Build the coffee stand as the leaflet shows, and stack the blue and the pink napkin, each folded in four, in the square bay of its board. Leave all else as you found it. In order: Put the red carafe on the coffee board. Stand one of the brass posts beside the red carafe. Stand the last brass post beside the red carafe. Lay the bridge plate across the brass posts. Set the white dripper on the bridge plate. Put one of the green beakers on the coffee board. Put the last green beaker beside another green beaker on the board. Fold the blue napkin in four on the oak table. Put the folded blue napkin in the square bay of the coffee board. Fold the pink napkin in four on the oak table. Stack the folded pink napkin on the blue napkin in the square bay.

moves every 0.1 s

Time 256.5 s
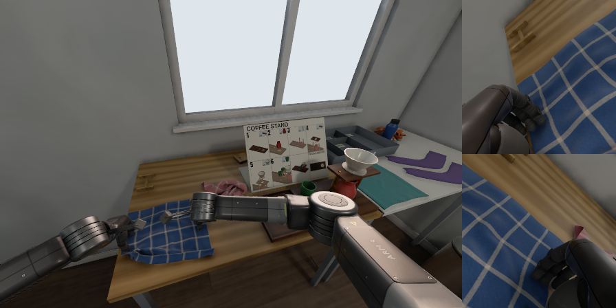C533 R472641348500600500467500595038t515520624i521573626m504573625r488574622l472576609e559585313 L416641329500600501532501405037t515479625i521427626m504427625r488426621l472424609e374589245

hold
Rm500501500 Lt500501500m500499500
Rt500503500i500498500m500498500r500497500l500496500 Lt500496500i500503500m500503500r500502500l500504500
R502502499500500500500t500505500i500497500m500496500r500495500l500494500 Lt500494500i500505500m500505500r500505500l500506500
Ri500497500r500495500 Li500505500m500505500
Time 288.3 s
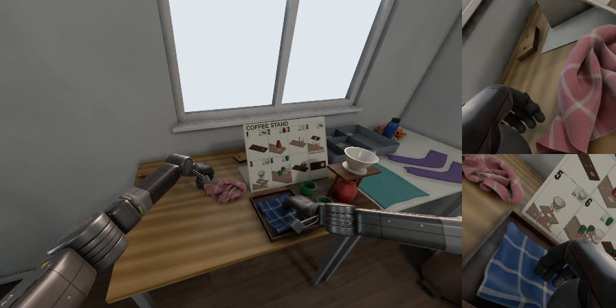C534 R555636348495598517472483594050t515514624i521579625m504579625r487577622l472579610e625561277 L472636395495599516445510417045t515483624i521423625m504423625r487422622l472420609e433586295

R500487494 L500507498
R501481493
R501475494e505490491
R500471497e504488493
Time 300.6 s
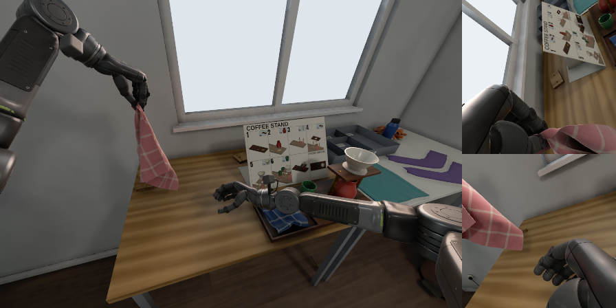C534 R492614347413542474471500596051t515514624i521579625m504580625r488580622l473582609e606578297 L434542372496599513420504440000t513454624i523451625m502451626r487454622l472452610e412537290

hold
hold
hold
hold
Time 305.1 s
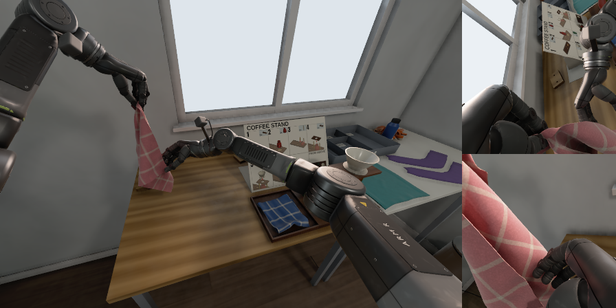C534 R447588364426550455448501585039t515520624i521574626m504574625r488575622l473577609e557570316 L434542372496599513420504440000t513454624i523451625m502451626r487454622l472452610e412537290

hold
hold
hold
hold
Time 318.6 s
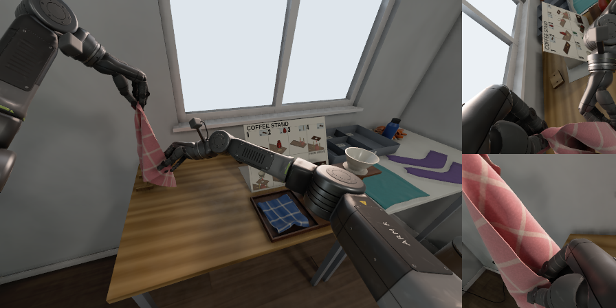C534 R444587361426550455448500585000t515543625i523551626m504548626r487547622l472549609e556569316 L434542372496599513420504440000t513454624i523451625m502451626r487454622l472452610e412537290

hold
hold
hold
hold
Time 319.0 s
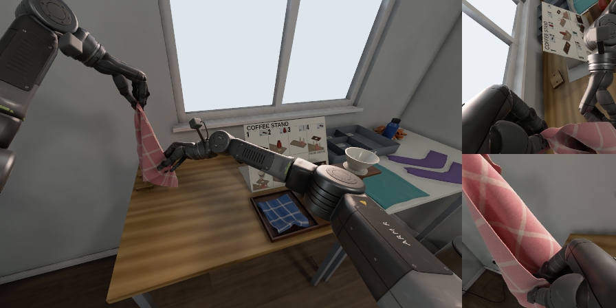C534 R444587361426550455448500585000t515543625i523551626m504548626r487547622l472549609e556569316 L434542372496599513420504440000t513454624i523451625m502451626r487454622l472452610e412537290

hold
hold
hold
hold
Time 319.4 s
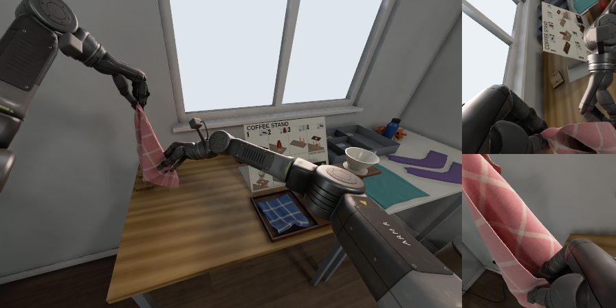C534 R444587361426550455448500585000t515543625i523551626m504548626r487547622l472549609e556569316 L434542372496599513420504440000t513454624i523451625m502451626r487454622l472452610e412537290

hold
hold
hold
hold
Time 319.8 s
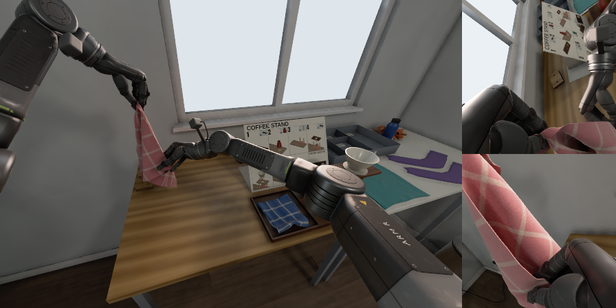C534 R444587361426550455448500585000t515543625i523551626m504548626r487547622l472549609e556569316 L434542372496599513420504440000t513454624i523451625m502451626r487454622l472452610e412537290

hold
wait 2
R506495503503500497500 L497503499500496499500
R511492509505501494500 L493509499499492499500
R518487516508503491500 L487516499498486498500
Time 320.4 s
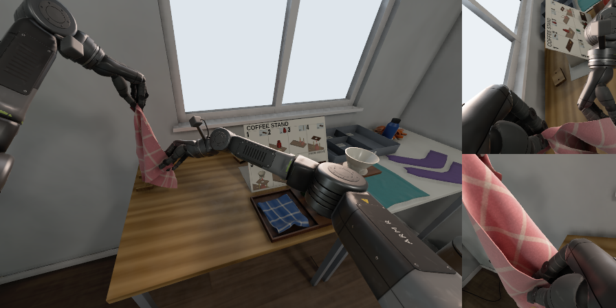C534 R445587362427553456448499585000t515543625i523551626m504548626r487547622l472549609e557567316 L433543372496599512422505437000t513454624i523451625m502451626r487454622l472452610e409539289

R520485519510503489500e505471501 L484520500497483498500e480515493
R522482520512503487500e503469501 L482523500497481498500
R522481521512503487500e500470500 L483524499497480498500
R520480521511504487500e497473498 L485525498497481498500
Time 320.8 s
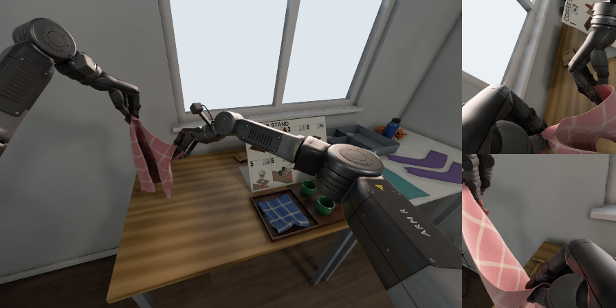C534 R454581372437571469452494587000t515543625i523551626m504548626r487547622l472549609e559555317 L426553372496600507442504418000t513454624i523451625m502451626r487454622l472452610e401546286

R519479521511504487500 L487527499497481498500
R516477520512504487500 L489528500497481497500
R514478520512503487500 L491527501497481497500
R510480517510503488500i496480491 L494522501497484498500
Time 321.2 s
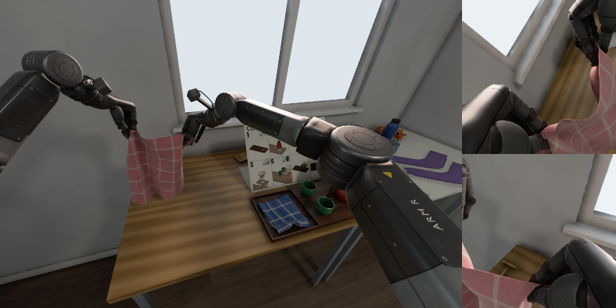C534 R461574380448584483455489589000t516544625i523552626m504548626r487547622l472549609e556545316 L421563372499600502463502407000t513454623i523450625m502451626r487454622l472452610e395554283

R507485512508502491500 L497517500498488499500
R505492505 L499509499499493500500
R504497501502501498500 L501502499
hold
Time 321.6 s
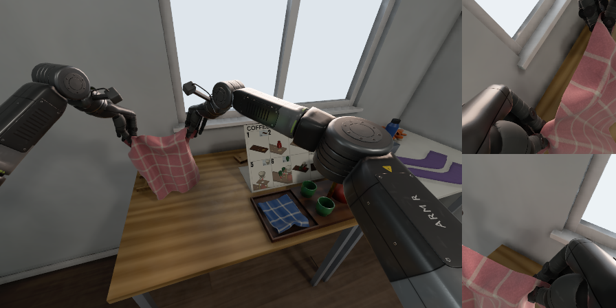C534 R464570385457590492455486588000t515544625i521552626m504549626r487547622l472549609e554541315 L420570372500600500477500403000t513454623i523450626m502451626r487454622l472452610e395556282

R501498499 L502498499
hold
hold
hold
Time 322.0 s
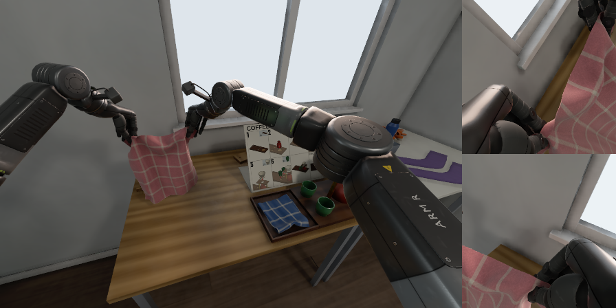C534 R463570385457590493456486589000t515544625i521552626m504549626r487547622l472549609e553541315 L420570372500600500477500403000t513454623i523450626m502451626r487454622l472452610e395556282

hold
L503498499
hold
L503499499
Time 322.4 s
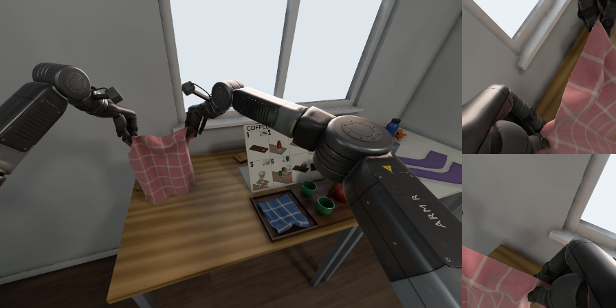C534 R463570385457590493456486589000t515544625i521552626m504549626r487547622l472549609e553541315 L420570372500600500477500403000t513454623i523450626m502451626r487454622l472452610e395556282

L502499499
hold
hold
hold
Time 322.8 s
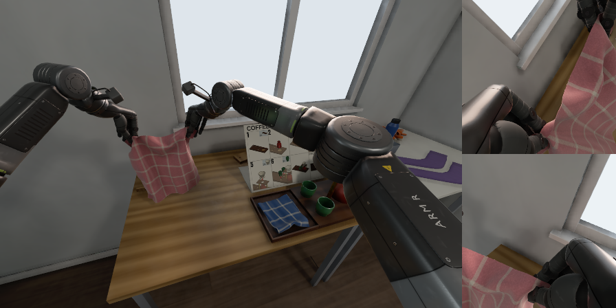C534 R463570385457590493456486589000t515544625i521552626m504549626r487547622l472549609e553541315 L420570372500600500477500403000t513454623i523450626m502451626r487454622l472452610e395556282

hold
hold
hold
hold
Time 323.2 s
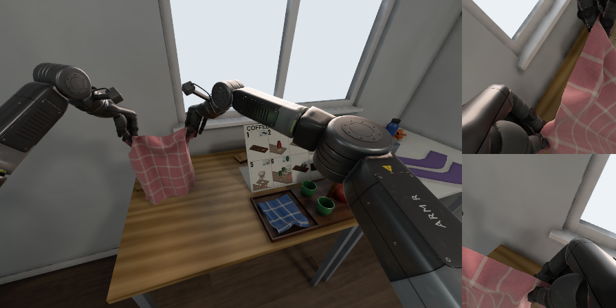C534 R463570385457590493456486589000t515544625i521552626m504549626r487547622l472549609e553541315 L420570372500600500477500403000t513454623i523450626m502451626r487454622l472452610e395556282

hold
hold
hold
hold
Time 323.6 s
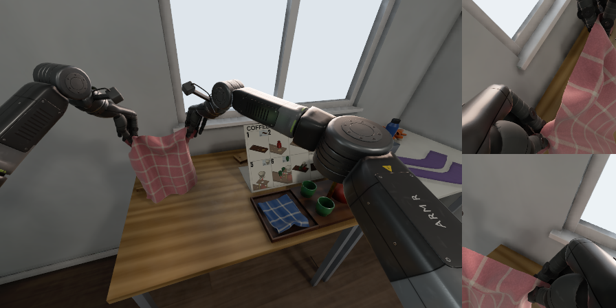C534 R463570385457590493456486589000t515544625i521552626m504549626r487547622l472549609e553541315 L420570372500600500477500403000t513454623i523450626m502451626r487454622l472452610e395556282

hold
hold
hold
hold
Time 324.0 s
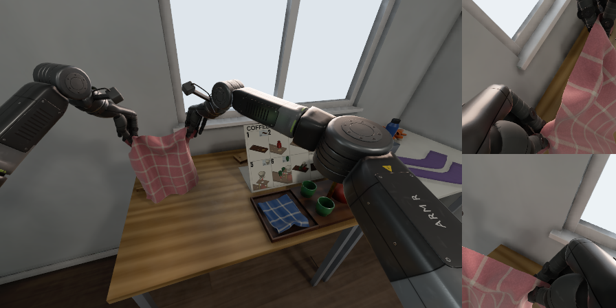C534 R463570385457590493456486589000t515544625i521552626m504549626r487547622l472549609e553541315 L420570372500600500477500403000t513454623i523450626m502451626r487454622l472452610e395556282

hold
hold
hold
hold
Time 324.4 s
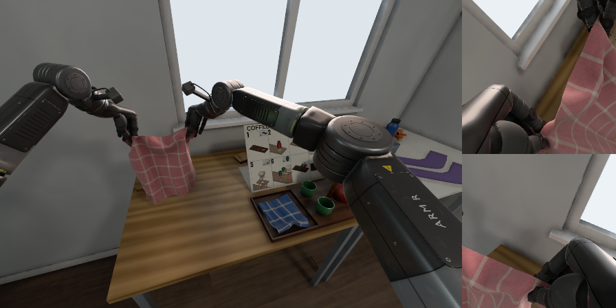C534 R463570385457590493456486589000t515544625i521552626m504549626r487547622l472549609e553541315 L420570372500600500477500403000t513454623i523450626m502451626r487454622l472452610e395556282

hold
hold
hold
hold
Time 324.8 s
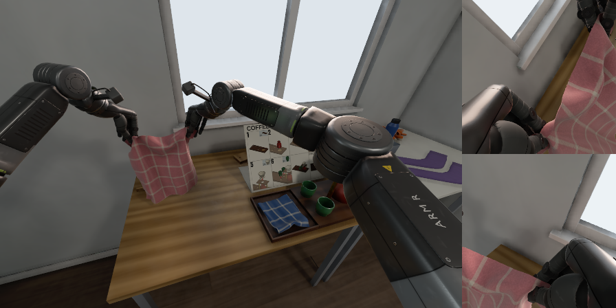C534 R463570385457590493456486589000t515544625i521552626m504549626r487547622l472549609e553541315 L420570372500600500477500403000t513454623i523450626m502451626r487454622l472452610e395556282

hold
hold
hold
hold
hold
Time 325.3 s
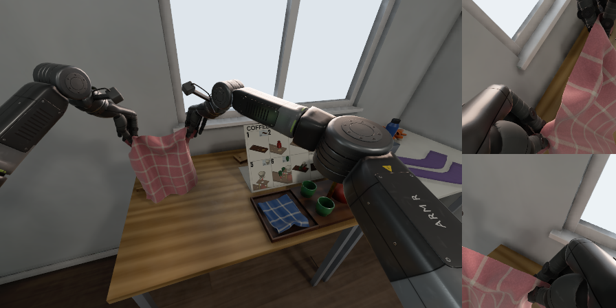C534 R463570385457590493456486589000t515544625i521552626m504549626r487547622l472549609e553541315 L420570372500600500477500403000t513454623i523450626m502451626r487454622l472452610e395556282

R502505498 L501504498500496500500
R503513498 L500511498500491500500
R504522497 L500520496501488500500
R505527494e510509502 L500526494501486500500
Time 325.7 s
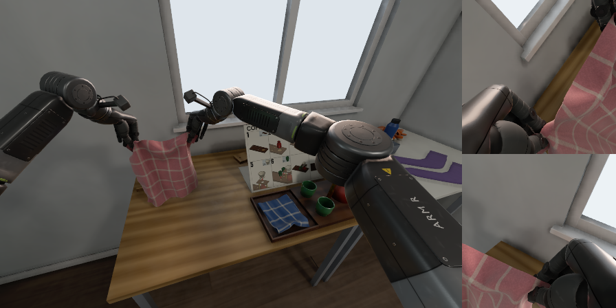C534 R464576385457590493456486589000t515544625i521552626m504549626r487547622l472549609e555543315 L420575372500600500489500401000t513454623i523450626m502451626r487454622l472452610e393559281

R507529488501500500500 L502529487502486501500
R508528482502500499500 L505529481503488501500
R509527475503500499500 L508527475504493501500
R509527471503500499500 L509527472504497501500
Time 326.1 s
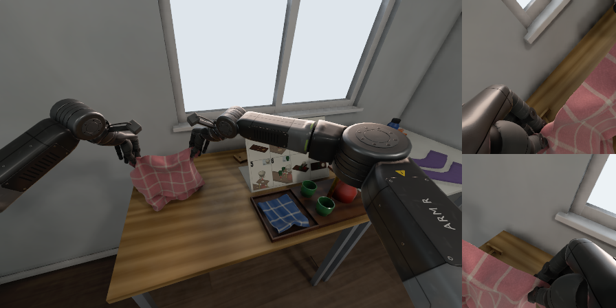C534 R466586379458591495456484588000t515544625i521552626m504549626r487547622l472549609e563545315 L421586365499600504503504400000t513454623i523450626m502451626r487454622l472452610e387567274

R509526471502501498500 L509526471505499501500
R508526471502501498500 L509526471505500501500
R508527471502500498500e515500497 L509527471505500502500
R509527471503500499500e514504498 L509527471504500502500
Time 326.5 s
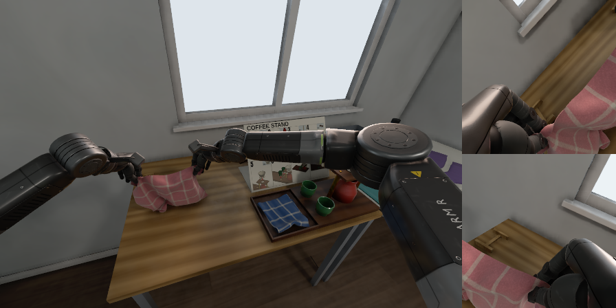C534 R470599366460592499456482588000t515544625i521552626m504549626r487547622l472549609e571544314 L425598353496599512503512401000t513454623i523450626m502451626r487454622l472452610e380574265

R509525472502500499500 L510526471504500501500
R509525472501500499500 L510526471503500501500
R509525473501500499500 L509525472503500501500e491508480
R509524473501500499500 L509524473
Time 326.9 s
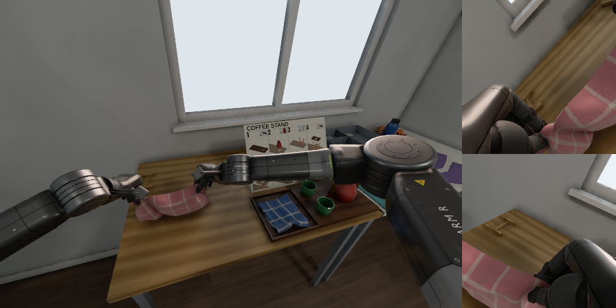C534 R473610356461592501456480588000t515544625i521552626m504549626r487547622l472549609e577550314 L428609342495598517503517402000t513454623i523450626m502451626r487454622l472452610e376579256

R509522474 L508522473502500501500
R508521474500500499500 L509521474
R508521474 L508521474
R508520474e507515498 L508520475
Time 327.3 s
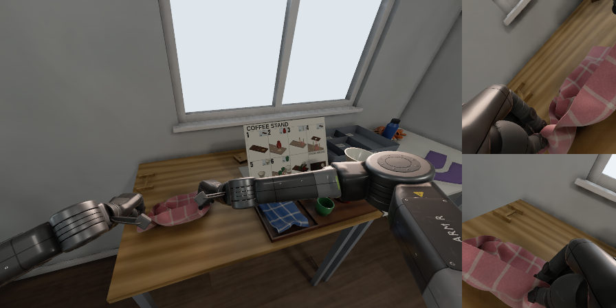C534 R476618347462593502456480588000t515544625i521552626m504549626r487547622l472549609e581558313 L431617333494598518503518402000t513454623i523450626m502451626r487454622l472452610e373582250

R508520475499500500500 L508519475
R508519475 L508519475499500500500
R508519475499500500500 L508519474
R508519475499500500500 L508519475499500499500
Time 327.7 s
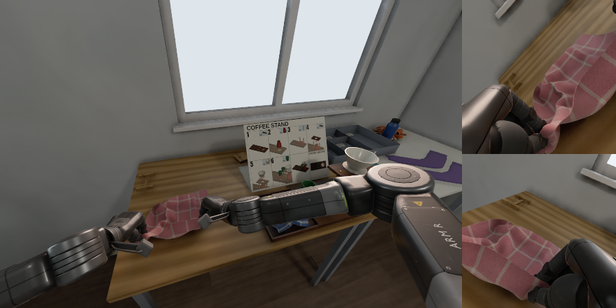C534 R479626336462593501456481588000t515544625i521552626m504549626r487547622l472549609e585564312 L434626322494598518503518402000t513454623i523450626m502451626r487454622l472452610e372585245

R508520475 L508519475
R508519476499500500500e506516495 L508519476499500500500e498504490
R507516479e505513496 L507516479
R505512484499500500500e503510497 L505512484499500500500
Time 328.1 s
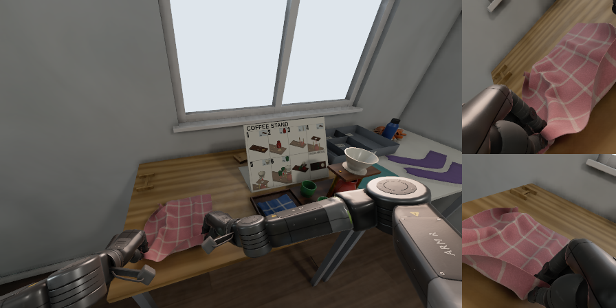C534 R482634327462593500456482588000t515544625i521552626m504549626r487547622l472549609e587571310 L437633313495598517503517401000t513454623i523450626m502451626r487454622l472452610e372587241

R503507491 L503506490
hold
L501499499
hold
L501499500
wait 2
L500499500
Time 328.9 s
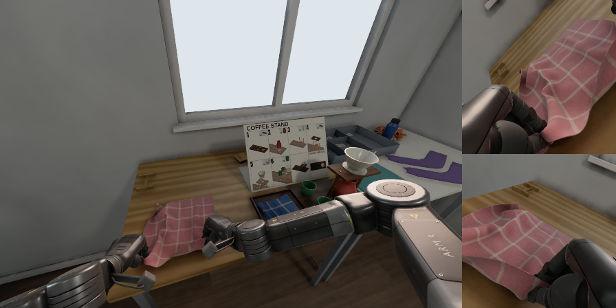C534 R482635326462593499456483588000t515544625i521552626m504549626r487547622l472549609e588573310 L437635312495599516503516401000t513454623i523450626m502451626r487454622l472452610e372588240

R500500500 L500499501
hold
hold
R501499499
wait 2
Rt503526489i498483493m500493496r500503500l500502501 Lt505479490i497514494m503507496r500497500l499497500
